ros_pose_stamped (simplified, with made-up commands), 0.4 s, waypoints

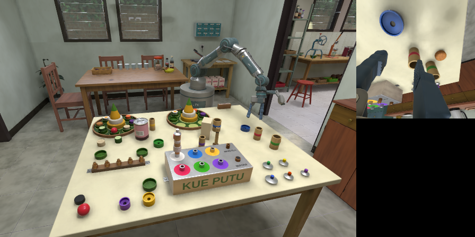R 652 377 137, 37 -1 -93, 42 89 15, 63. Base. Camera 1794 -158 694, -89 -1 -45, -2 100 1
pose: {position: {x: 0.6523, y: 0.3768, z: 0.1370}, orientation: {x: 0.226, y: 0.956, z: 0.037, w: 0.183}}
gripper: {position: 0.0631}
base: {forward: 0.0000, left: 0.0000, turn_left: 0.000}

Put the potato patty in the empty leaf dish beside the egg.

pose: {position: {x: 0.7273, y: 0.4921, z: 0.1173}, orientation: {x: 0.017, y: 0.967, z: 0.048, w: 0.248}}
base: {forward: 0.0001, left: -0.0002, turn_left: 0.000}
